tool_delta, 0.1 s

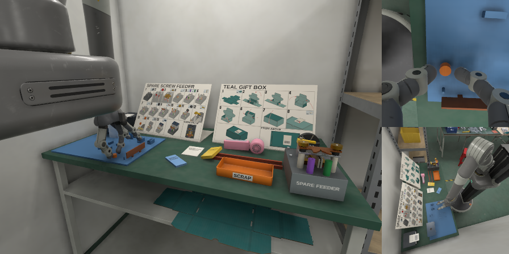R -301 289 705, 0 100 0, 36 0 93, 25, tips 0 -25 176, 30 125 157, 0 23 178, -30 124 157. Base. Camera 1130, 0 27 96, 100 1 0

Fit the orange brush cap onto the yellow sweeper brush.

R500500510500500500501t500500500i500500500m500500500r500499501 B500500500
